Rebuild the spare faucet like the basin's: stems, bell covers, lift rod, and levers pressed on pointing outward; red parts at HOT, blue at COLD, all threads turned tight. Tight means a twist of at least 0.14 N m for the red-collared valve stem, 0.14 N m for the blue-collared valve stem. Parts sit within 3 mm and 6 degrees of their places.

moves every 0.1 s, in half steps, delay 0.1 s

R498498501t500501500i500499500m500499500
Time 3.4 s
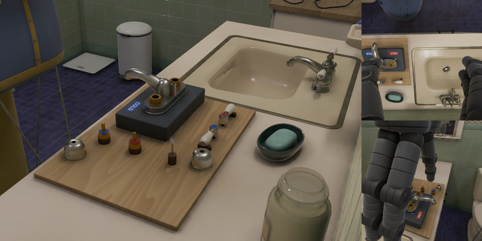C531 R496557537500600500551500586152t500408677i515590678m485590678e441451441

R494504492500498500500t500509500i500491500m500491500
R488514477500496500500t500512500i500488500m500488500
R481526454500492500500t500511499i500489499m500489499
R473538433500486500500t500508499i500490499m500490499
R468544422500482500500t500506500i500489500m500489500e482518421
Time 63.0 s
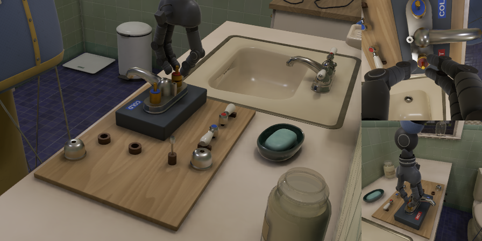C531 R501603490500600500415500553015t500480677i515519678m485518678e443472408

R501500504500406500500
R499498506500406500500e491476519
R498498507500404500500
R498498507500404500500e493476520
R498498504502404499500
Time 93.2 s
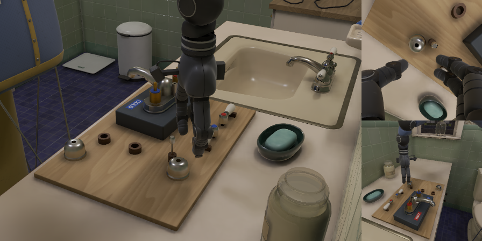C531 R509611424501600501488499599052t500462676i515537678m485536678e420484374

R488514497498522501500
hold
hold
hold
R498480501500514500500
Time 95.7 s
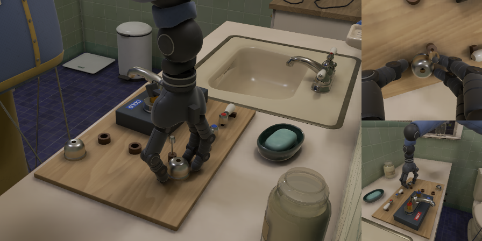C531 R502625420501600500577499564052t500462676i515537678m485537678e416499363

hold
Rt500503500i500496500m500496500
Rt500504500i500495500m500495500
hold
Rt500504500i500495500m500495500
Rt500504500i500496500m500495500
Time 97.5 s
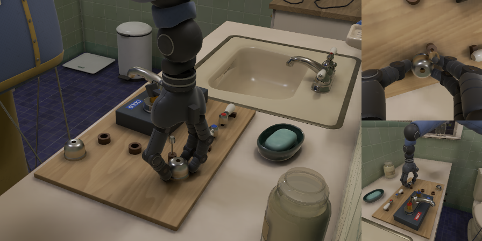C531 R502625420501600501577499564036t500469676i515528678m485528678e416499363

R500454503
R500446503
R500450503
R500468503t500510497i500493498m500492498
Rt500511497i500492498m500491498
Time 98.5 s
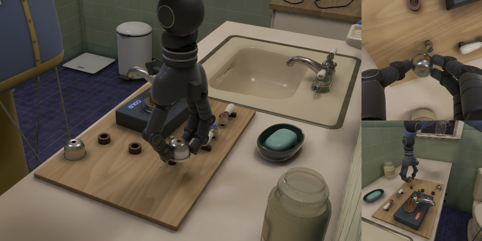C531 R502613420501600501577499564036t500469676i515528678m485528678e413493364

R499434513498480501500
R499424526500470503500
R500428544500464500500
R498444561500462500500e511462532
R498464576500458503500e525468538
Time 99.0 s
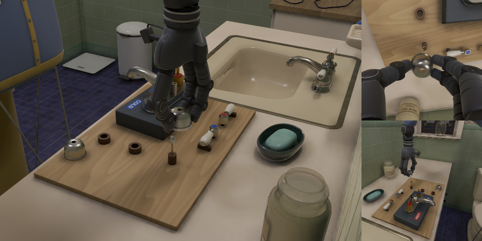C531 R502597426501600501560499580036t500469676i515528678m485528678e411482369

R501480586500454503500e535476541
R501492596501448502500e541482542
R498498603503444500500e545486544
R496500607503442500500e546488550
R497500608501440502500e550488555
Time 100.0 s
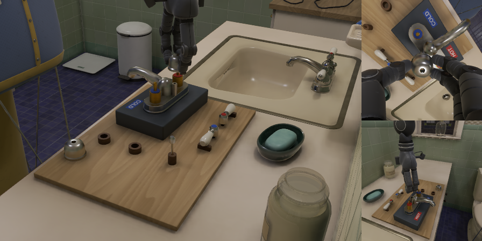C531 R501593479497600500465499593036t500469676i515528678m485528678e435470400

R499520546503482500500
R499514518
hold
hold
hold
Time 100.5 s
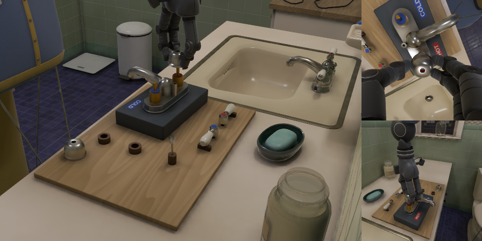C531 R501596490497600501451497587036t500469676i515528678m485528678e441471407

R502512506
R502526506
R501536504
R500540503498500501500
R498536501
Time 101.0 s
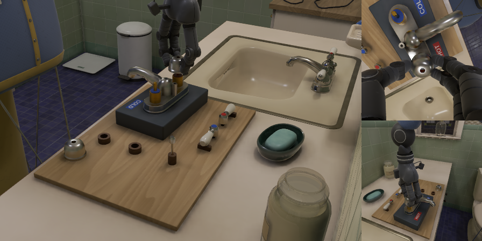C531 R501601491497600502451497587036t500469676i515528678m485528678e444474406

R500526503
R500522503500500500500e511514502
R500520503e510510503
R498510501e506510501
hold
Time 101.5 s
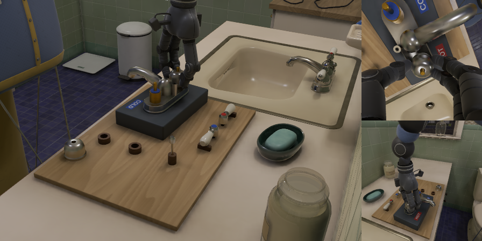C531 R501610491496600501451497587036t500469676i515528678m485528678e448479407

hold
R500498503
hold
hold
Rt500506499i500496499m500496499
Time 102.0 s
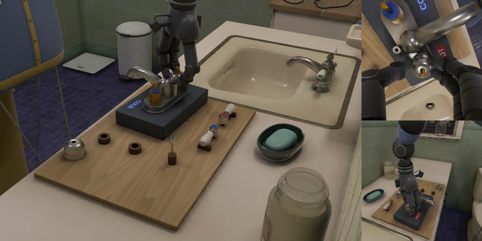C531 R501610491496600501451497587036t500469676i515528678m485528678e448479407

Rt500499500i500499500m500499500
Rt500499500i500501500m500502500
Rt500498500i500503500m500503500
Rt500497500i500504500m500504500
Rt500494500i500507500m500507500
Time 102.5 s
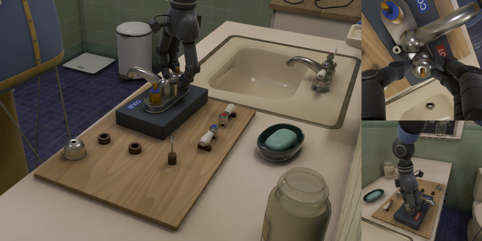C531 R501610491496600501451497587040t500467676i515530678m485530678e448479407

Rt500496500
hold
hold
hold
R500486503
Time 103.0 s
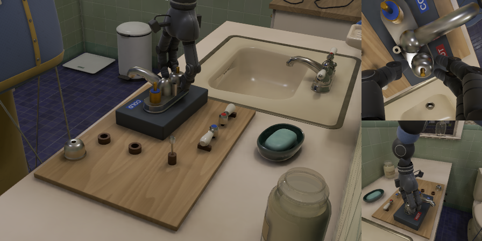C531 R501610491496600501451497587052t500463676i515536678m485537678e448479407

R500468503
R494446499
R490428493
R479430481e455458483
R463450463
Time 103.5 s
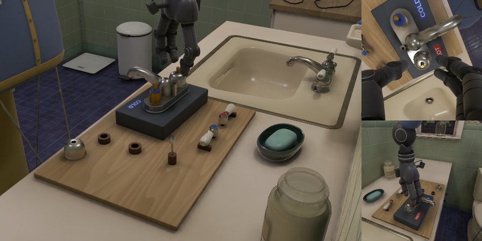C531 R500598489496600501451497587052t500463676i515536678m485537678e443473406

R451474449
R442500441500498500500
R436516435e446506436
R431522432499500498500e439508433
R429520430e437514430
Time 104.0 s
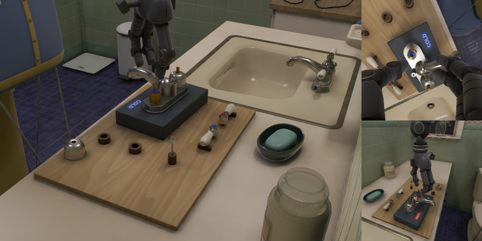C531 R484596473497600501450498587052t500463676i515536678m485537678e427469391

R429520430e434518429
R428522429500498500500e429522430
R431522429e427522434
R431522429499500498500e422522438
R429522430e418526438
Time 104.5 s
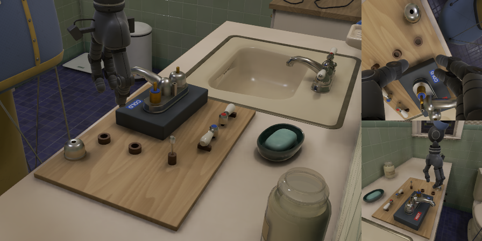C531 R465602452499600502449498586052t500463676i515536678m485537678e407473372

R429524430e418532441
R433530432e419536443
R451536449
R471540474
R490530493497500500500
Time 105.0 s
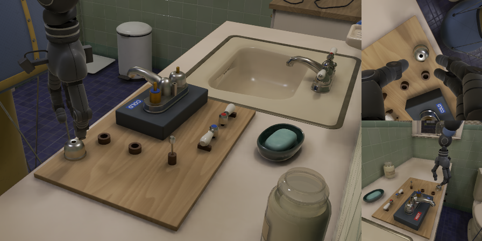C531 R448611435500600502449498586052t500463676i515536678m485537678e385482357

R498512501
hold
hold
hold
R500512500
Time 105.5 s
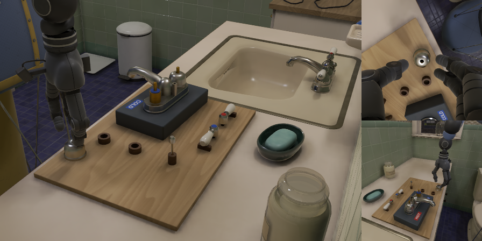C531 R447614434500600501449499586052t500463676i515536678m485537678e386485355

R500526500
R500534503
R500536503e515524494
R500530503
R500520503
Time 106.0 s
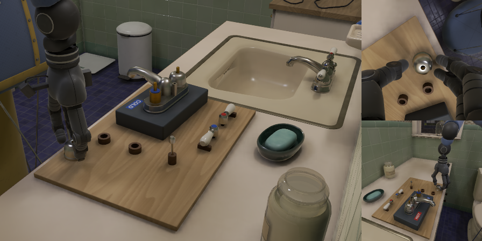C531 R447623434500600501449499586052t500463676i515536678m485537678e390489354

R498510504
hold
hold
hold
Rt500505500i500494500m500495500
hold
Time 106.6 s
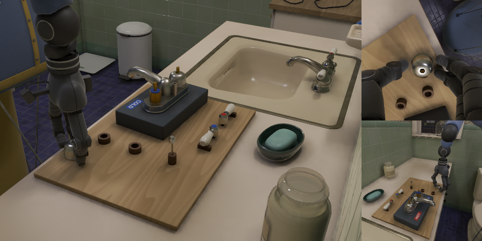C531 R447625434500600501449499586051t500463676i515536678m485537678e392491354

Rt500505500i500494500m500495500
Rt500505500i500494500m500495500
Rt500504500i500494500m500495500
Rt500499500i500494500m500495500
Rt500502499i500498499m500498499
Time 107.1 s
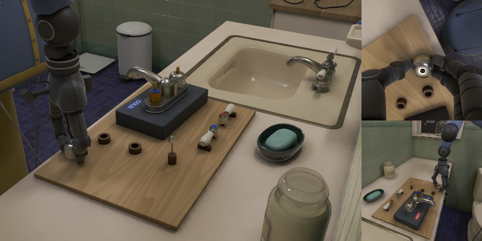C531 R447625434500600501449499586038t500469677i515528679m485529678e391491354

Rt500507498i500496498m500496498
Rt500513497i500493498m500494498
Rt500513496i500491497m500492498
Rt500512497
Rm500491498
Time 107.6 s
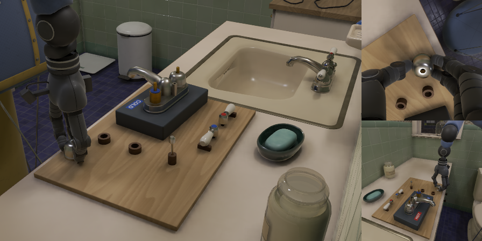C531 R447625434500600501449499586035t500470676i515527678m485529678e392492354

hold
hold
R501474502
R501452502
R498446504e468470504
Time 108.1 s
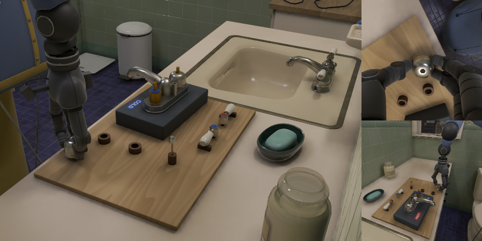C531 R448621434500600501449499586035t500470676i515527678m485528678e390490354

R498450504e469472505
R500468503
R501488502
hold
hold
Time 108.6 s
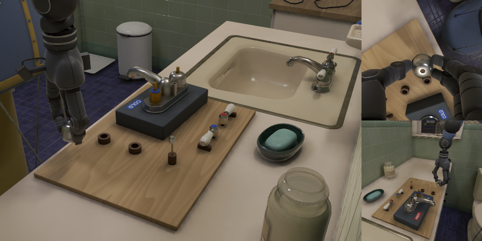C531 R448613434500600501449499586035t500470676i515527678m485528678e385484356

R513490515500496500500
R531482532500492500500
R553472548498484501500e559476536
R569464561498478501500e571466550
R574460567500474500500e572468554
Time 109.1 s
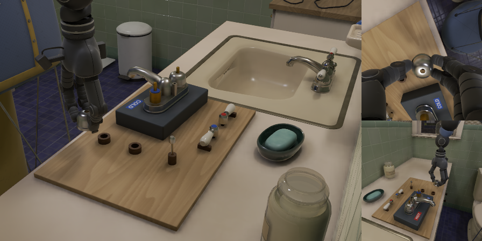C531 R456609441499600500442499581035t500470676i515527678m485528678e394481361

R574460567500470500500e568472557
R575460566500468500500e566472561
R575458566500468500500e562474561
R574458565500472500500e558476562
R570464563499476498500e554482560
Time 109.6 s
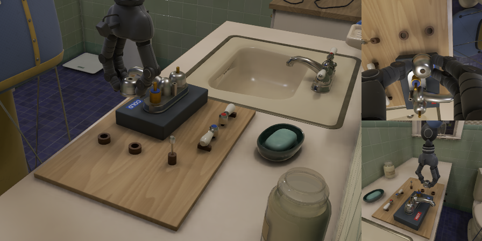C531 R477598459498600500421499561035t500470676i515527678m485528678e414471379

R553482548499482498500e543494543
R531502532502490499500e530506520
R513506515502496499500
hold
R500498503
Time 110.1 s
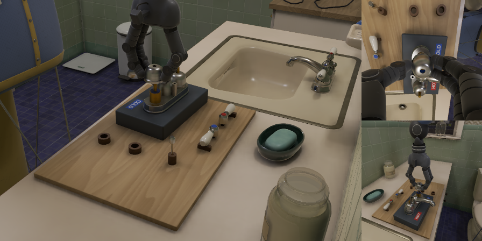C531 R488596468498600499414498551035t500470676i515527678m485528678e425468390

hold
hold
hold
R501510502
R501524502
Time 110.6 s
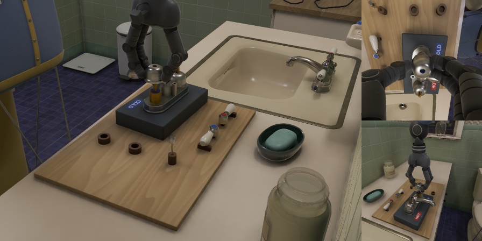C531 R488597469498600499414499551035t500470676i515527678m485528678e425469390

R501534502497500500500
R500538503
R498534504
R498528501
R498522501497500500500e512512503
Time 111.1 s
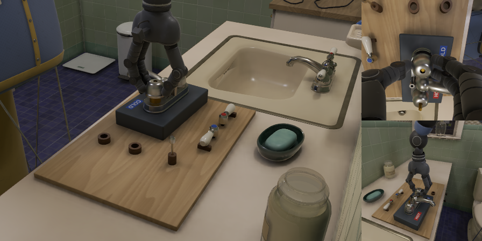C531 R488606468498600498414499551035t500470676i515527678m485528678e430474390

R498518504e512508506
R500510503t500508498i500494499m500494499e507506500
hold
hold
R498498504
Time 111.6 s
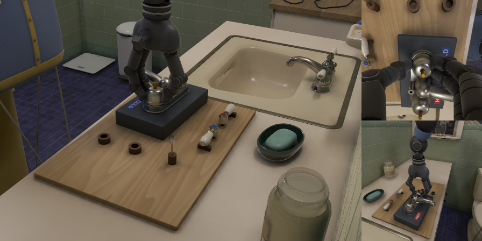C531 R488610468498600497414500551035t500470676i515527678m485529678e432476391

hold
R500498503
Rt500504499i500497499m500497499
Rt500499500i500499500m500499500
Rt500499500i500502500m500502500
Rt500498500i500503500m500503500
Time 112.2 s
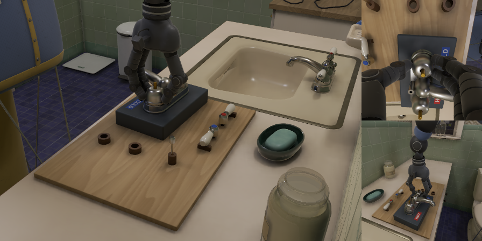C531 R488610468498600497414500551037t500469677i515528678m485529678e432476391

Rt500497500i500504500m500504500
Rt500497500i500504500m500503500
Ri500504500
hold
R500488503
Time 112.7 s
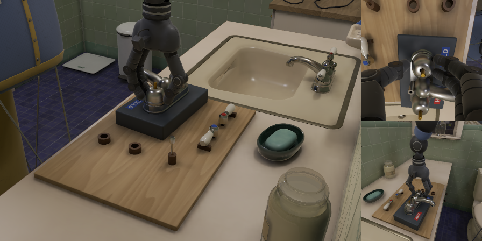C531 R488610468498600497414500551045t500465677i515533679m485533678e432476391

R500470503
R499450498504498499500
R502432493510498500500
R505434476514498499500e437488454
R513452453516498498500i500499500
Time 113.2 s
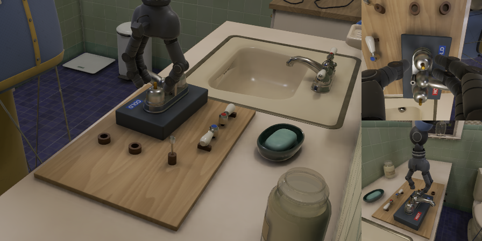C531 R489600468499600501414498551046t500465677i515534679m485533678e426472387

R517478435518498497500
R521506427520498497500
R524524421522498496500
R523530416524498495500e442566424
R522532415524498495500e443564432
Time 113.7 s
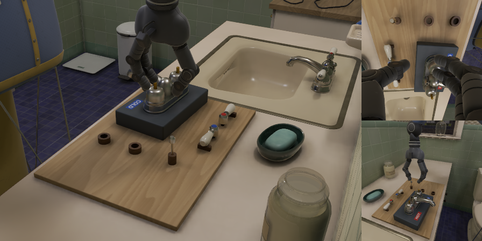C531 R494597450501598519413491548046t500465677i515533679m485533678e408481368

R522532415521498495500e452560444
R520528426515498497500
R516520447509498499500
R509510471503500498500
hold
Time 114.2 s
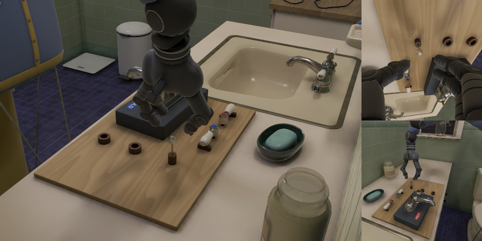C531 R500605429503593537411486544046t500465677i515533679m485533678e398494356

R498498501
R500498503500500500500
hold
hold
hold
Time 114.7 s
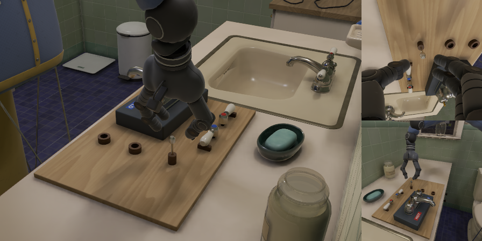C531 R500605427504593537411486544046t500465677i515533679m485533678e396495355

R499508506t500504500i500495500m500495500
R500520507t500512500i500487500m500488500
R501530504t500512500m500488500
R500532503t500504499i500496499m500497499
R500526503t500503500i500497500m500497500
